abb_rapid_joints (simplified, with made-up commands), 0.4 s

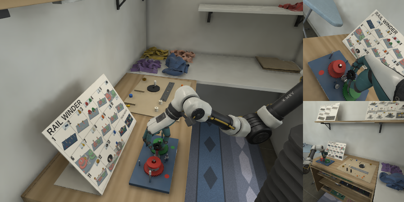R joints 26 9 99 9 -85 4, 560 -282 93, 1 2 -100, 100 -4 1, 29, tips 15 24 124, 24 68 125, 6 68 125, -10 43 56, -22 42 51. Torso joints 345. Base. Camera 695 239 642, -18 -82 -54, -98 21 0
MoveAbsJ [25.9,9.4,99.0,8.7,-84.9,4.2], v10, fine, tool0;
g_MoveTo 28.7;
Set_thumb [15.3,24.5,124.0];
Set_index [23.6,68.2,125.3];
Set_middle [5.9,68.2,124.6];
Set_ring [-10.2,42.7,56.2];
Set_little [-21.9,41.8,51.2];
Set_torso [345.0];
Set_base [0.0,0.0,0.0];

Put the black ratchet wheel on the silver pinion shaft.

MoveAbsJ [24.9,9.3,98.1,8.6,-82.9,4.0], v40, fine, tool0;
g_MoveTo 13.7;
Set_thumb [16.1,36.6,121.0];
Set_index [22.8,62.3,123.2];
Set_middle [5.9,63.1,123.5];
Set_ring [-10.5,42.2,55.7];
Set_little [-21.2,41.0,50.9];
Set_base [0.0,-0.1,0.0];
